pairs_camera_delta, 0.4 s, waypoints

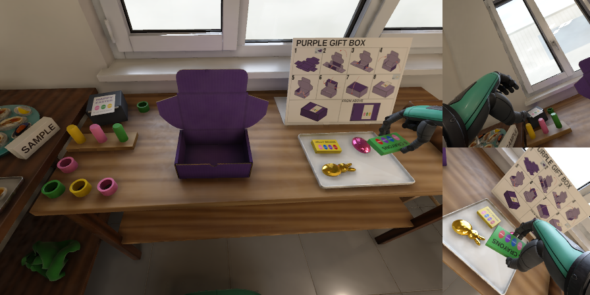R 488 -20 534, 0 65 76, -28 -73 62, 50, tips 15 14 124, 24 79 126, 6 79 125, -10 42 56, -22 42 51. L -431 -11 326, 25 -26 93, 4 96 26, 55, tips 15 -12 124, 21 -82 126, 4 -82 126, -13 -83 121, -27 -85 109. Base. Head -3 40. Camera 504, 1 -66 -75

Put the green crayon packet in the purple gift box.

R: position x=-157 y=-12 z=-2 rotation rx=+0.0 ry=-14.7 rz=-16.8 grip=-15 thumb thumb_x=+0 thumb_y=+9 thumb_z=-1 index index_x=+0 index_y=-4 index_z=+0 middle middle_x=+0 middle_y=-4 middle_z=-1 ring ring_x=-1 ring_y=+0 ring_z=+1 little little_x=+1 little_y=+0 little_z=+0 | L: position x=+0 y=-1 z=+0 grip=+1 thumb thumb_x=+0 thumb_y=+1 thumb_z=+1 index index_x=+0 index_y=+0 index_z=+0 middle middle_x=+0 middle_y=+0 middle_z=+0 ring ring_x=+0 ring_y=+0 ring_z=+0 little little_x=+0 little_y=+0 little_z=+0 | base forward=+0 left=+0 turn_left=+0.0
